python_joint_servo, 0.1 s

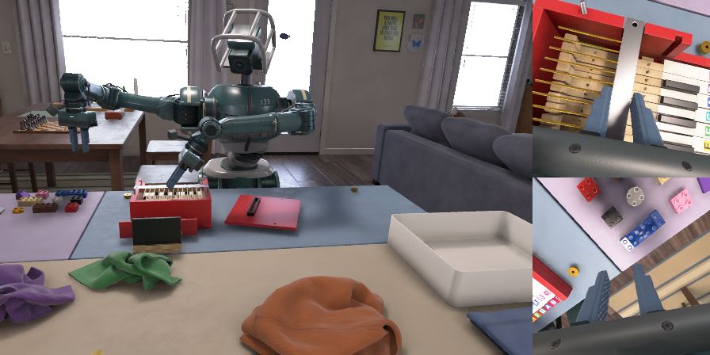R joints 80 116 -65 107 -81 105 19, 217 -569 176, -1 0 -100, -43 -90 0, 28. L joints 94 -13 -95 74 -83 51 -4, 391 -275 106, 2 -57 -82, -100 -1 -1, 24. Torso joints 264. Base. Camera 1605 -227 507, -93 19 -30, 19 98 4
right.servo_j([1.404, 2.027, -1.136, 1.869, -1.409, 1.826, 0.326])
right.gripper.move(0.028)
left.servo_j([1.638, -0.225, -1.650, 1.284, -1.454, 0.896, -0.074])
left.gripper.move(0.024)
torso.move(0.264)
base.move(0.000, 0.000, 0.000)

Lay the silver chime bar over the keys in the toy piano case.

right.servo_j([1.404, 2.028, -1.136, 1.871, -1.409, 1.825, 0.326])
left.servo_j([1.631, -0.222, -1.656, 1.288, -1.462, 0.886, -0.071])
left.gripper.move(0.000)
